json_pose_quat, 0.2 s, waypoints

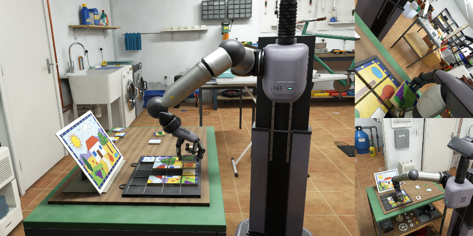R 436 -287 868, 0 1 -100, -25 97 0, 46, tips 13 8 105, 20 66 106, 6 66 105, -8 35 47. Base. Camera 1320 -11 1266, -91 -32 -27, -33 94 -4
{"arm": {"position": [0.436, -0.287, 0.868], "rotation": [0.003, -0.126, 0.992, 0.002], "gripper": 0.046, "thumb": [0.013, 0.008, 0.105], "index": [0.020, 0.066, 0.106], "middle": [0.006, 0.066, 0.105], "ring": [-0.008, 0.035, 0.047]}, "base": [0.000, 0.000, 0.000]}

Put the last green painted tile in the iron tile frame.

{"arm": {"position": [0.442, -0.285, 0.866], "rotation": [0.001, -0.123, 0.992, 0.002], "gripper": 0.032, "thumb": [0.013, 0.018, 0.104], "index": [0.020, 0.062, 0.105], "middle": [0.005, 0.061, 0.104], "ring": [-0.008, 0.035, 0.048]}, "base": [0.087, 0.021, 0.000]}
